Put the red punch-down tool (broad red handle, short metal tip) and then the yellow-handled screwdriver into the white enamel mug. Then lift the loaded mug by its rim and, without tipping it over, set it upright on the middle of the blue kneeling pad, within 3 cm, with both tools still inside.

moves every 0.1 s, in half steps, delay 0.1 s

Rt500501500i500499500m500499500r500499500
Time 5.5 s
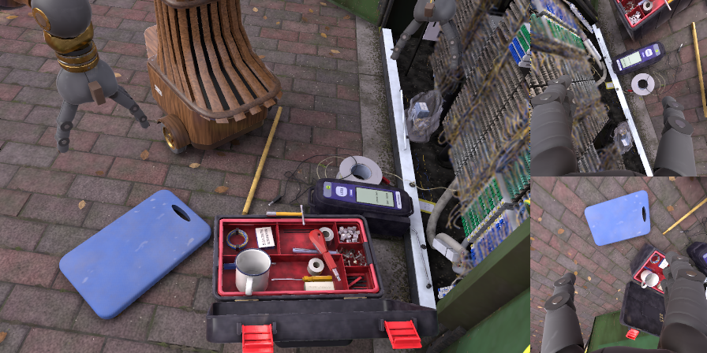C550 R434633384500600500578500563126t500425645i523574647m500574647r477574647e371541431 L610633465507592463418527550126t500576645i523426647m500426647r477426647e558610551

R500500494499504499500t500509500i500491500m500491500r500491500
R500502489496512499500t500512500i500488500m500488500r500488500
R500506477494526497500t500511500i500489500m500489500r500489500 L500500500500502500500
R500510463491542494500t500509499i500490499m500490499r500490499 L500500500499504499500
R503514452487556490500t500507499i500489499m500489499r500489499
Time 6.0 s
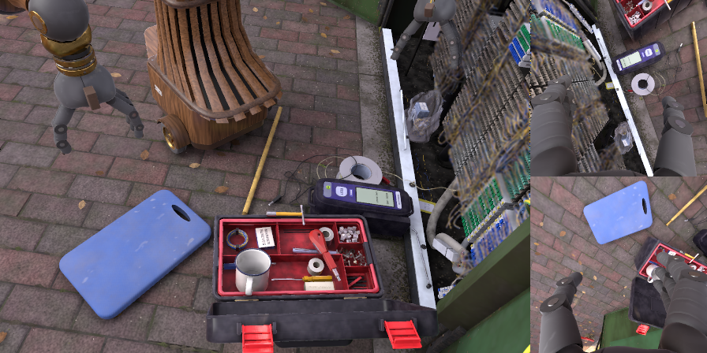C550 R434635379502600496589500546105t500437646i523560647m500560647r477560647e371548433 L610633465507592462419527551126t500576645i523426647m500426647r477426647e559610551

R504518445484566490500t500506500i500489500m500489500r500489500 L500500500497504500500
R507520445486570489500t500506500i500488500m500488500r500488500 L500500500497506500500
R511522446489570486500t500507500i500487500m500487500r500487500 L501500501497506497500
R514526452490570484500t500508500i500488500m500488500r500488500 L501500501496508499500
R520528457491570486500t500509500i500488500m500488500r500488500 L500502500496508499500
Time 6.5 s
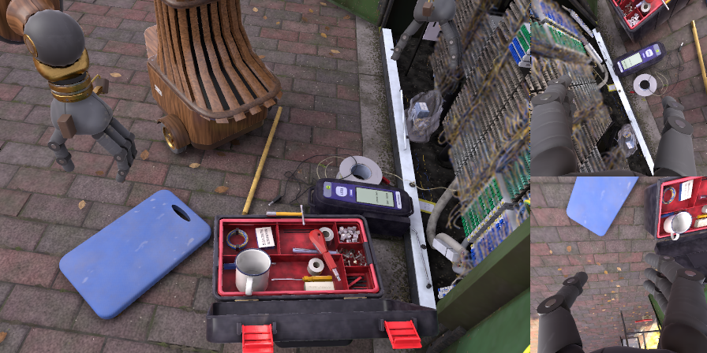C550 R437641364507598482598490483078t500446645i523542647m500542647r477542647e377568438 L611633465506591459422529555126t500576645i523426647m500426647r477426647e559610553

R527528462493570484500t500510499i500488500m500488500r500488500 L500502500496508499500
R534528466494570483500t500510500i500488500m500488500r500488500 L500500500496510499500
R539528472497568483500t500511500i500495500m500495500r500495500 L500500500496510499500
R547530476499566482500t500510500i500495500m500495500r500495500 L500502500494510497500
R554530480500564480500t500511500 L501502501494510497500
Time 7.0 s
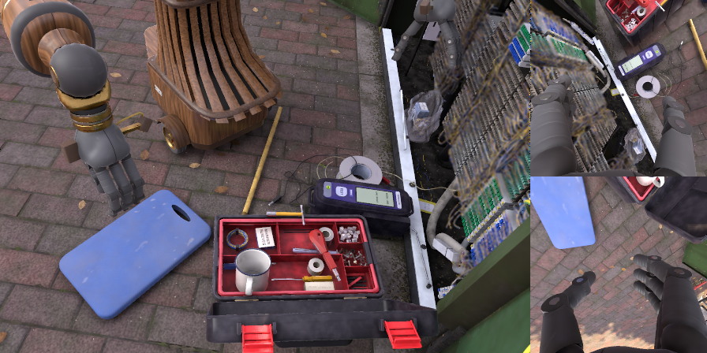C550 R447649355507596474564476427053t500459645i523529647m500529647r477529647e394587440 L611634465504589455428533560126t500576645i523426647m500426647r477426647e561610556

R562526483501564482500t500512500 L500500500494510497500
R569524487503562483500t500504499i500497499m500497499r500497499 L500500500494510497500
R576522491503562483500t500512497i500493498m500493498r500493498 L501500501494510497500
R586518495504560482500t500502499i500499500m500499500r500499500 L501500501494510497500
R595514498506558483500t500511498i500496500m500496500r500496500 L499500501494510497500
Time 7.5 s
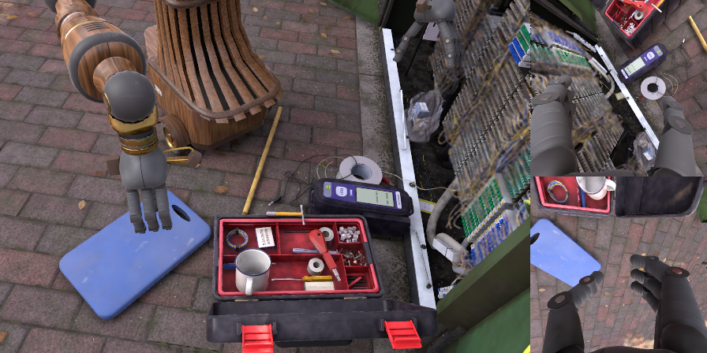C550 R467655352508596473508472404034t500471644i523523645m500523645r477523645e417599440 L611634465501587450435539565126t500576645i523426647m500426647r477426647e562610560

R599510502506556483500t500500501i500504501m500504501r500504501 L499500501494510497500
R605504505506554483500 L500498500494510497500
R612496509506554486500 L501498501494510497500
R617488515506552486500 L500498503494508497500
R622482519506550486500 L501498501496508499500
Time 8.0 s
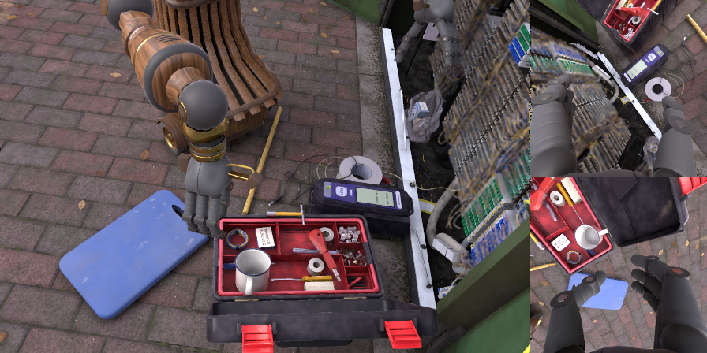C550 R496656354509596475455481413037t500472645i523527646m500527646r477527646e445602440 L610634465499584446442544569126t500576645i523426647m500426647r477426647e563609563

R625476522506548486500 L500498500496508499500
R629468526507546487500 L500498503494506497500
R632460532507544487500 L500498503496506499500
R632450535504544487500 L500498503496504499500
R627444539503544489500 L499498499496504499500
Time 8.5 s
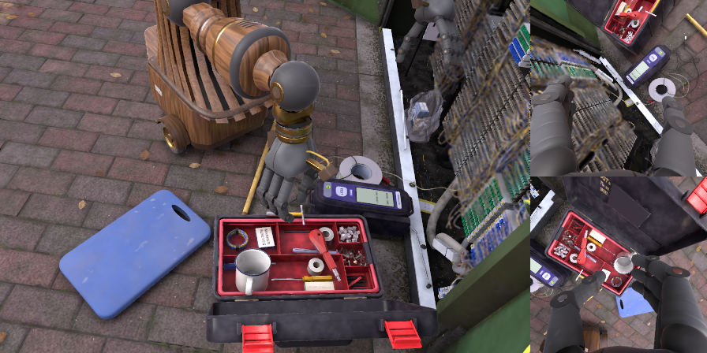C550 R532647361510597476421493440038t500472645i523527646m500527646r477527646e473595442 L611633465497582442447548570126t500576645i523426647m500426647r477426647e565608566

R618442541501538490500 L499498499499504499500
R603446538500532492500 L500498500499504499500
R579458531501524493500
R551470522501516496500
R526484511500508497500
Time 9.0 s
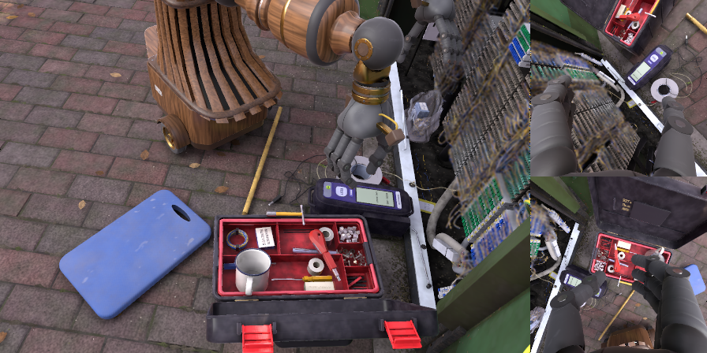C550 R557634371509596475407499464038t500472645i523527646m500527646r477527646e492586446 L611633465496581441449549571126t500576645i523426647m500426647r477426647e565608567

R508494503
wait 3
L500498500
R500498500e500508500 Le504506501
Re503514500 Le507512501
Re503516500 Le508516500
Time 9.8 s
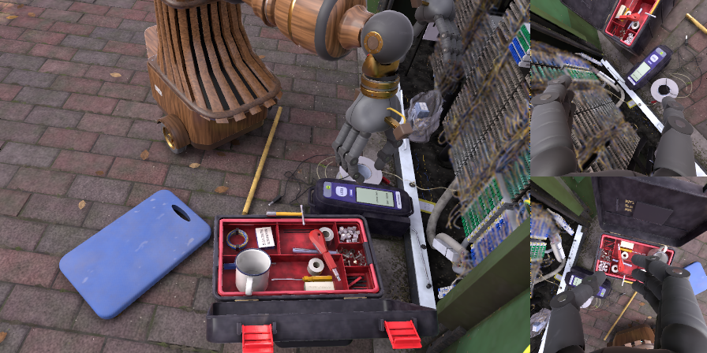C550 R558633371510596474407500464038t500472645i523527646m500527646r477527646e493587446 L611633465496581441449549571126t500576645i523426647m500426647r477426647e566610567

Re503518500 L500496500e510518501
Re504522499 Le511522500
Re504526499 Le513524499
R500496500e506528497 Le516526499
Re506530497 Le517530497
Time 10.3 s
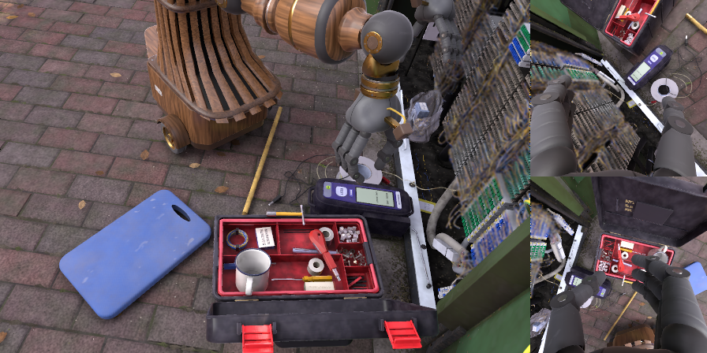C550 R558633371510596474407500464038t500472645i523527646m500527646r477527646e493593446 L611633465496581441449549571126t500576645i523426647m500426647r477426647e569616566

Re507530496 Le517532497
Re507530496 Le518532496
Re507530496 Le520530494
Re507530496 Le520530494
Re507528493 Le520530494
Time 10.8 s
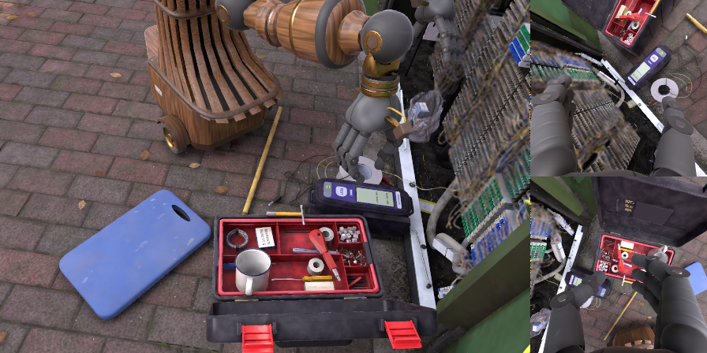C550 R558633371510596474407500464038t500472645i523527646m500527646r477527646e495602445 L611633465497581441449549571126t500576645i523426647m500426647r477426647e574625565

Re507528493 Le520530491
Re507528493 Le520530491
Re507528493 Le520530491
R499500501e507526493 Le520528491
Re507524493 L500500500e520528491
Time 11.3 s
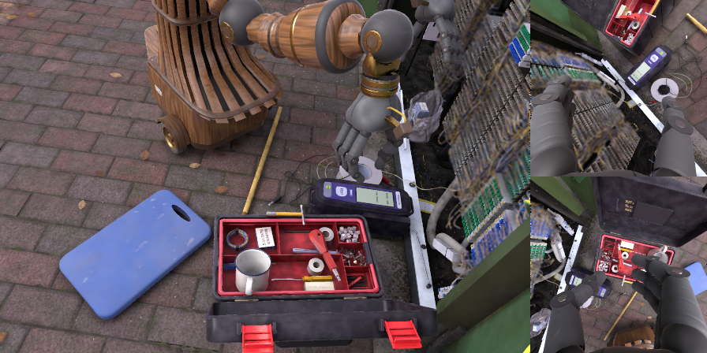C550 R558633371510596474407500464038t500472645i523527646m500527646r477527646e497609443 L611633465497581441449549571126t500576645i523426647m500426647r477426647e579633563

Re508524491 Le518528490
Re507520493 Le517524491
R500500500e504512496 Le511514494
Re506516494 Le513518493
Re506516494 Le511518494
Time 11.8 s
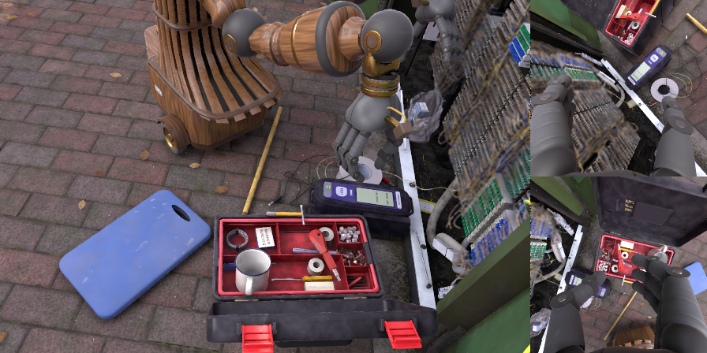C550 R558633371510596474407500464038t500472645i523527646m500527646r477527646e499614441 L610633465496581441449549571126t500576645i523426647m500426647r477426647e583639560

Re503508497 L500500500e507510496
R500500500
R500502500
hold
hold
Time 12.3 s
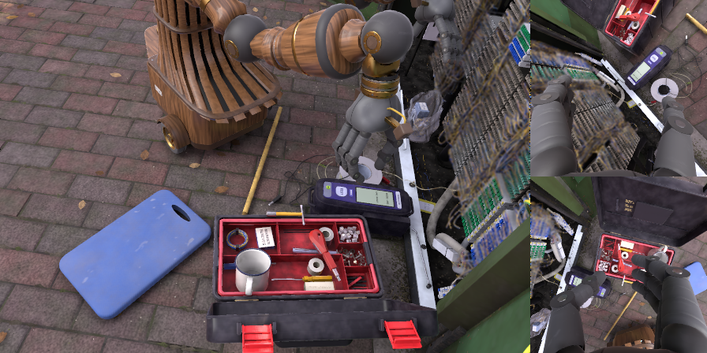C550 R559633371510596474407500464038t500472645i523527646m500527646r477527646e499615441 L611633465496581441449549571126t500576645i523426647m500426647r477426647e584640559

hold
hold
R500504500 L500504500
R500512500e500512500 L500510500e501512501
R500520500e500522500 L500520500e501522501
R500528500e500530500 L500528500e501530501
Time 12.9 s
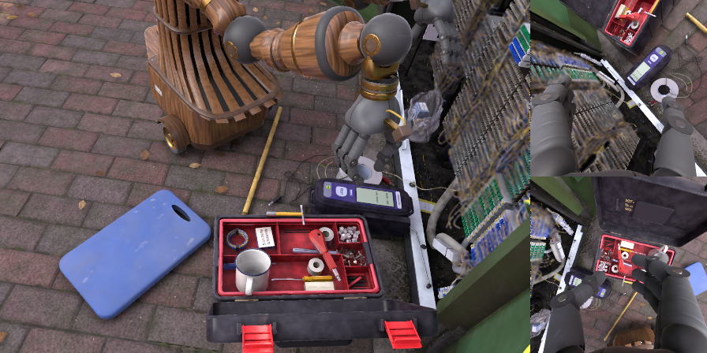C550 R558636371510596474407500464038t500472645i523527646m500527646r477527646e499618441 L611636465496581441449549571126t500576645i523426647m500426647r477426647e584642560

R500532500e500536500 L500534500e501536501
R499542501e500542500 L500542500e500542503
R500548500e499546501 L500548500e496544504
R500550500e499544501 L500548500e496544504
R500544500e499542501 L500542500e499542501
